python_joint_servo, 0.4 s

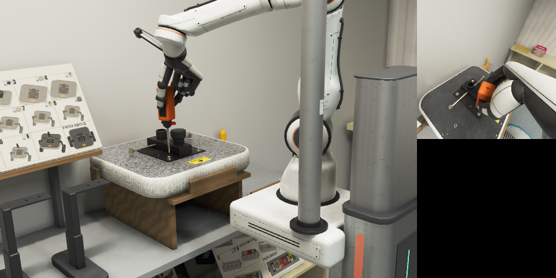R joints -31 -11 119 -68 79 105, 536 108 447, 37 13 -92, 33 -94 0, 35, tips 22 37 177, 33 93 178, 8 93 177, -14 61 79, -31 60 72. Torso joints 542. Base. Camera -692 1026 748, 72 -64 -27, -67 -74 -3
arm.servo_j([-0.549, -0.198, 2.080, -1.189, 1.375, 1.826])
arm.gripper.move(0.035)
arm.move_thumb(0.022, 0.037, 0.177)
arm.move_index(0.033, 0.093, 0.178)
arm.move_middle(0.008, 0.093, 0.177)
arm.move_ring(-0.014, 0.061, 0.079)
arm.move_little(-0.031, 0.060, 0.072)
torso.move(0.542)
base.move(0.000, 0.000, 0.000)

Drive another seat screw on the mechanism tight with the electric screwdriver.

arm.servo_j([-0.545, -0.188, 2.091, -1.188, 1.352, 1.849])
arm.gripper.move(0.020)
arm.move_thumb(0.025, 0.078, 0.163)
arm.move_index(0.031, 0.072, 0.171)
arm.move_middle(0.008, 0.075, 0.170)
